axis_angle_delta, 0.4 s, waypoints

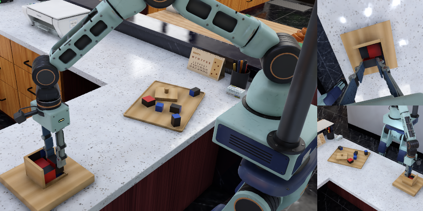R 462 420 93, 0 -2 -100, 100 1 0, 41. Base. Camera -278 881 793, 53 -67 -52, -75 -65 7

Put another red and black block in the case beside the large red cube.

position: 0.0 0.4 -0.9; rotation: 0.93 -0.28 0.25 0.2; gripper: 3.2
base: 0.0 0.0 0.0
